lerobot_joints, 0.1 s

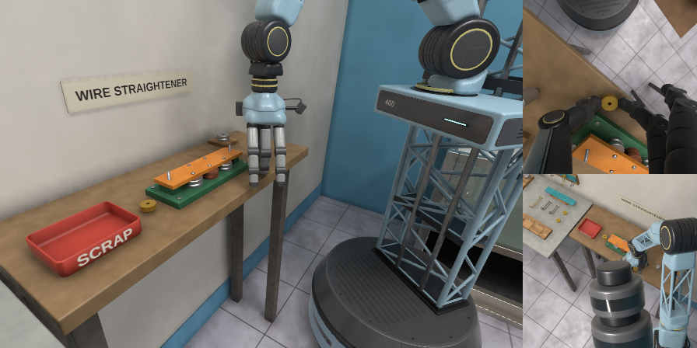R joints 23 32 22 127 -23 24 -61, 564 -27 25, 0 4 -100, 20 98 4, 26, tips 0 -26 175, 30 95 177, 0 23 178, -30 95 176. Torso joints 483. Camera 785 585 307, -31 -85 -43, -95 32 4
{"j1.pos": 22.7, "j2.pos": 32.3, "j3.pos": 21.6, "j4.pos": 127.2, "j5.pos": -23.2, "j6.pos": 24.2, "j7.pos": -61.2, "grip.pos": 17, "thumb_x.pos": 0.0, "thumb_y.pos": -26.5, "thumb_z.pos": 175.2, "index_x.pos": 30.3, "index_y.pos": 94.6, "index_z.pos": 176.5, "middle_x.pos": 0.0, "middle_y.pos": 23.3, "middle_z.pos": 177.8, "ring_x.pos": -30.3, "ring_y.pos": 94.7, "ring_z.pos": 176.5, "t1.pos": 483.1}

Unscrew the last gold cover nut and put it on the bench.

{"j1.pos": 24.1, "j2.pos": 30.7, "j3.pos": 23.2, "j4.pos": 127.2, "j5.pos": -22.1, "j6.pos": 25.9, "j7.pos": -62.3, "grip.pos": 18, "thumb_x.pos": 0.0, "thumb_y.pos": -27.5, "thumb_z.pos": 175.2, "index_x.pos": 30.3, "index_y.pos": 94.5, "index_z.pos": 176.6, "middle_x.pos": 0.0, "middle_y.pos": 23.3, "middle_z.pos": 176.8, "ring_x.pos": -30.3, "ring_y.pos": 94.7, "ring_z.pos": 176.6, "t1.pos": 483.2}
